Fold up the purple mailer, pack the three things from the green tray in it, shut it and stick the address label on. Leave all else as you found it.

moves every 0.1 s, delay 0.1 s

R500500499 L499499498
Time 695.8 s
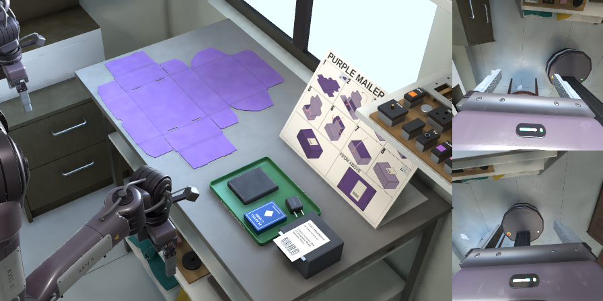C544 R464776458500600500554500416110e415719382 L361769581500600500554500416110e312664539

R500499500
R503498504501499498500
R508496512503499495500
R512494521505498493500 L500498499
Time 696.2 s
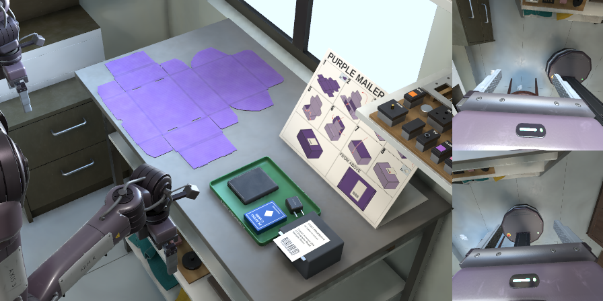C544 R465776459502600501554499416110e416719382 L361769581500600500554500416110e312664539

R515491529507497491500
R518489536508496490500e528500508 L500499499
R518486541510495489500e534498509
R517485543512494489500e537496509
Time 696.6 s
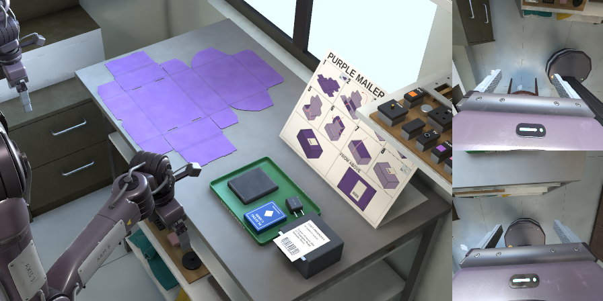C544 R472772474516598512558500419110e425719384 L361769581500600500554500416110e312664539

R514485543512493491500e540493510
R510486540512492493500e543489511
R508489535511492495500e545485510
R507493526508492498500e545482510
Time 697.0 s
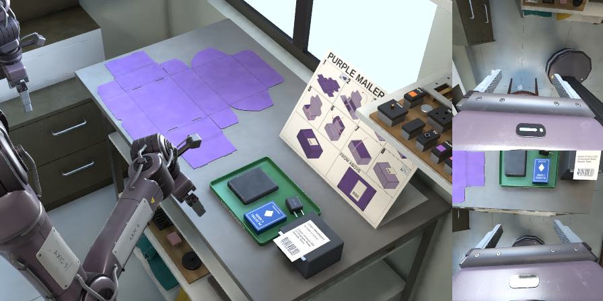C544 R478766493527591531567505426110e443716388 L361769581500600500554500416110e312664539

R508497515505493501500e544478510
R511502502502495503500e543475508
R515505490498498505500e541472506
R519505479495501506500e537470506
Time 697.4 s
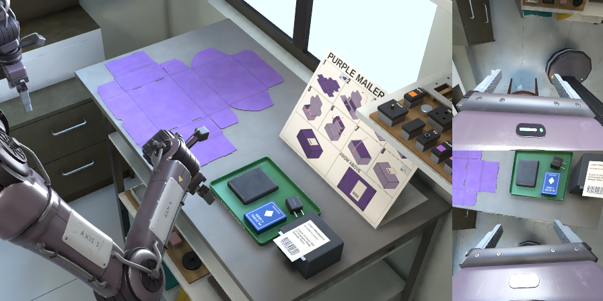C544 R482766499524589538573510432110e462706391 L361769581500600500554500416110e312664539

R523504471493503507500e533469504
R525503465491506507500e529470504
R527500462489508506500e524471504
R526497461489509506500e520473503
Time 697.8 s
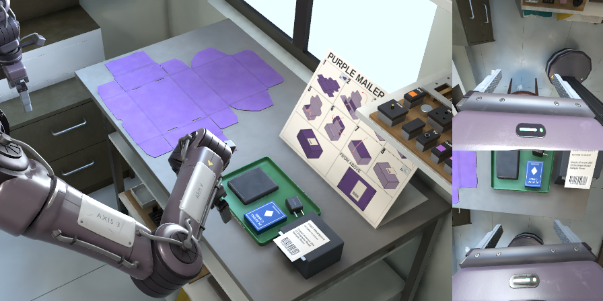C544 R493768486516595526567508427110e477693392 L362769581500600500554500416110e311664539

R523495464491510505500e516477502
R520494469492509503500e512482502
R514494476494507502500e508486503
R509496483496505501500e505491503
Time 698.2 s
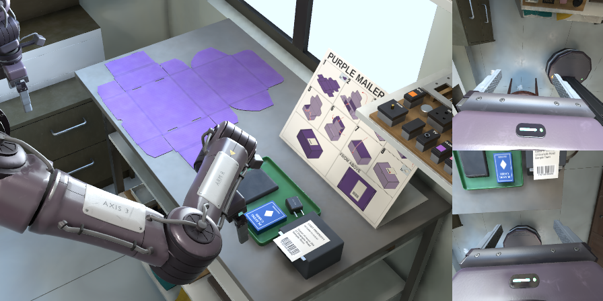C544 R503766471512599511556502417110e485683391 L362769581500600500554500416110e311664539

R504498491498502501500
hold
hold
hold
hold
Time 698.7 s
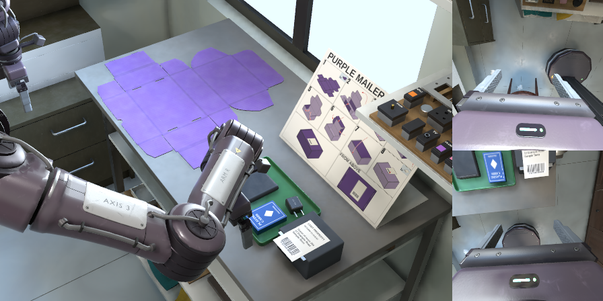C544 R505766468511599508554500416110e486680391 L361769581500600500554500416110e311664539

hold
R499499498
hold
R499499498
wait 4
L500500498500499500500
L501501498
L502502498501498500500e502507499
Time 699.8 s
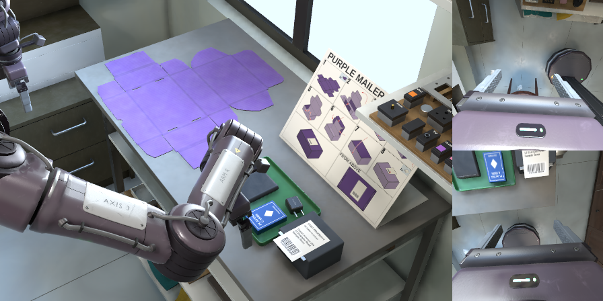C544 R505765468511599508554500416110e486680391 L362769581500600500554500416110e312664539

L504504497501497500500e503511498
L506506495500497499500e505512499
L508507496500496499500e506512500
L511508495500496500500e508515500
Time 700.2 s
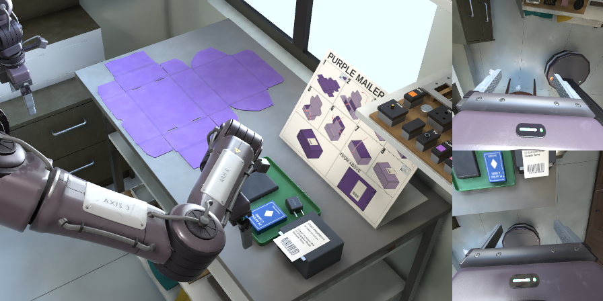C544 R505765468511599508554500416110e486680391 L364772581500600500557500418110e312668538

L515509494500497500500e510517500
L519510493499497499500e512518500
L522510492499497499500e515521500
L527509492500497499500e518522500
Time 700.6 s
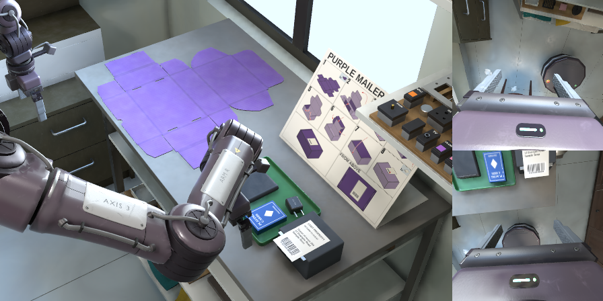C544 R505765468511599508554500416110e486680391 L370776579501600499562499421110e316675538

L532508491500498499500e521521501
L537507491e525520503
L542505490501500499500e528518504
L548502486500501498500e530515505
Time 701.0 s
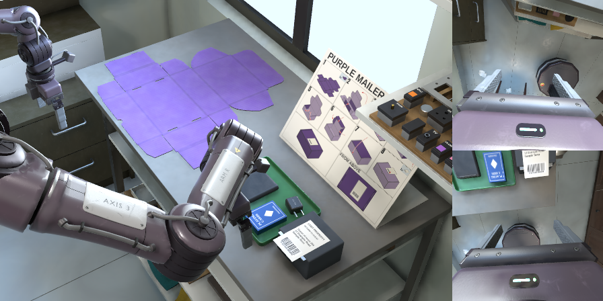C544 R505765468512599508554500416110e486680391 L384781575502600499564498423110e325684538

L553500478498501497500e532512507
L555498473498502496500e533509508
L555495472499502496500e533504509
L552492473499502496500e534501509
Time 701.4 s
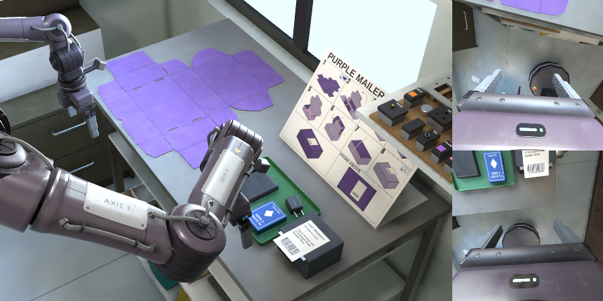C544 R505766468511599508554500416110e486680391 L408781567506600497562494422110e338689541

L549490475499503497500e535499509
L544489476500503498500e534496509
L540487479501503498500e533493509
L536486482502503498500e531492508
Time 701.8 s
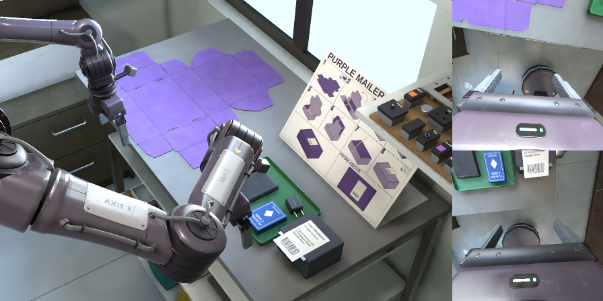C544 R505765468511599508554500416110e486680391 L430778556510599496559491420110e352688545

L531486485503502499500e529490507
L526486488503502499500e528489506
L522487492503502500500e525488505
L518488494503502500500e523489504
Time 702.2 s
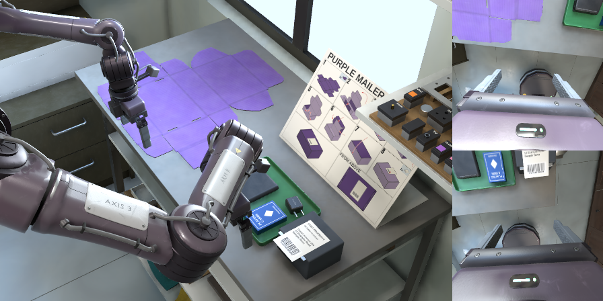C544 R505765468511599508554500416110e486680391 L444772550512599500556493417110e364683549

L515489496504501500500e519489503
L512490497504501500500e517490502
L509492498503501500500e514491502
L506493499502501500500e512492502
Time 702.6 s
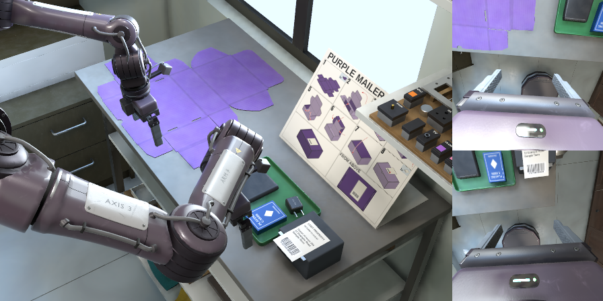C544 R505765468511599508554500416110e486680391 L452768549512599505554498416110e372678551

L504495500e509495501
L502496500501500500500
L500498499
hold
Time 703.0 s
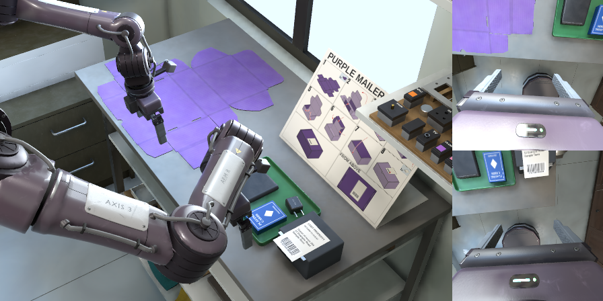C544 R505765468511599508554500416110e486681391 L454766549511599507553500415110e375676551

hold
hold
hold
L499499498
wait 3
B501503500
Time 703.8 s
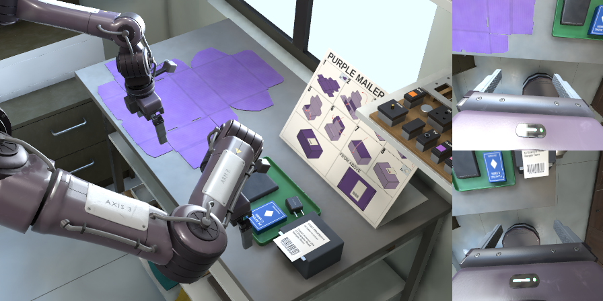C544 R505765468511599508554500416110e486680391 L454765548511599507553500415110e375676551

B504508500
B508515500
L498500502 B511522500
B514529500
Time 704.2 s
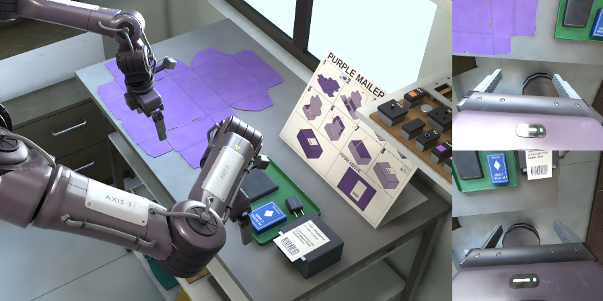C544 R504765472511599508554501416110e486680395 L454765553511599508553500415110e375676555

B517535501
B520541501
B522546501
B524550500
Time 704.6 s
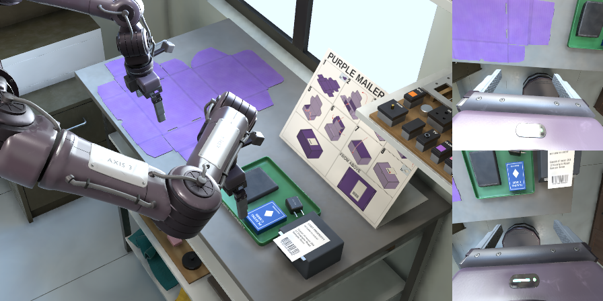C544 R502765492511599508554501416110e484680412 L451765572511599507554500416110e372676572

B526553500
B527556501
B528559501
B529560501
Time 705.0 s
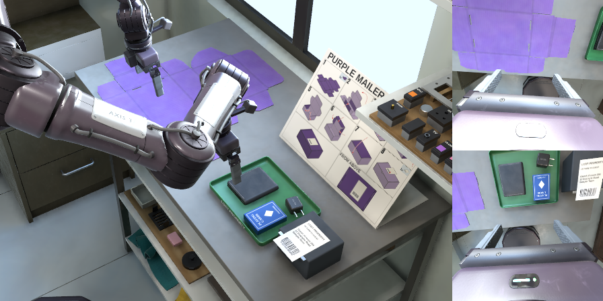C544 R499765519511599508554501416110e481680438 L448765599511599507554500416110e369676598

B530561501
B530561501
B530560500
B529559500
